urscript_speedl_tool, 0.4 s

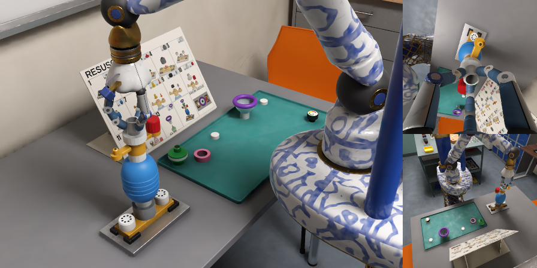R -164 535 867, -2 100 1, -66 -1 75, 23, tips 0 -17 146, 19 11 146, -16 10 146. Base. Camera 833, -2 55 83, 100 3 0

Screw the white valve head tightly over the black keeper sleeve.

speedl(in_tool([0.006, 0.000, 0.001, 0.00, -0.02, 2.06]), a=5)
rq_move(241)
set_thumb([0.000, 0.000, 0.000])
set_index([0.000, 0.000, 0.000])
set_middle([0.000, 0.000, 0.000])
set_base([0.000, 0.000, 0.000])
